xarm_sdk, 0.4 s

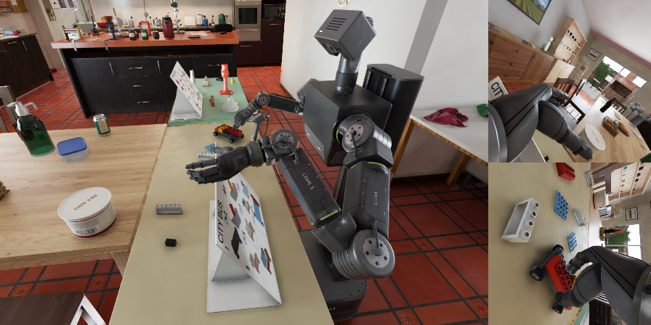R 344 -496 832, 34 -47 -81, 75 66 -6, 40, tips 12 13 104, 18 65 104, 5 66 105, -8 34 55, -18 33 50. L 514 234 1096, 81 -55 -23, -56 -83 1, 81, tips 13 10 103, 18 -89 104, 3 -89 105, -11 -90 102, -24 -88 86. Base. Camera 477 762 1425, -10 -83 -55, -99 13 -1
right.set_servo_cartesian([344.2, -496.1, 832.0, -175.6, 35.5, 133.7])
right.set_gripper_position(426)
right.move_thumb(12.4, 12.6, 104.4)
right.move_index(17.7, 64.9, 104.3)
right.move_middle(5.2, 66.1, 105.0)
right.move_ring(-8.3, 34.0, 55.5)
right.move_little(-17.9, 33.2, 50.2)
left.set_servo_cartesian([514.3, 234.1, 1095.7, 178.4, -76.8, -32.5])
left.set_gripper_position(850)
left.move_thumb(12.6, 10.3, 103.3)
left.move_index(17.7, -89.0, 104.3)
left.move_middle(3.3, -89.5, 105.3)
left.move_ring(-10.6, -90.1, 102.1)
left.move_little(-23.7, -87.8, 85.8)
base.move(0.0, 0.0, 0.0)

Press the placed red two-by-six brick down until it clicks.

right.set_servo_cartesian([342.9, -496.5, 814.5, -175.1, 35.0, 134.0])
right.set_gripper_position(436)
right.move_thumb(12.5, 12.3, 104.5)
right.move_index(21.5, 67.1, 106.2)
right.move_middle(5.3, 65.8, 105.0)
right.move_ring(-8.4, 34.1, 55.1)
right.move_little(-17.6, 33.2, 49.8)
left.set_servo_cartesian([513.9, 234.5, 1095.7, 178.6, -76.7, -32.7])
base.move(0.0, 0.1, 0.0)
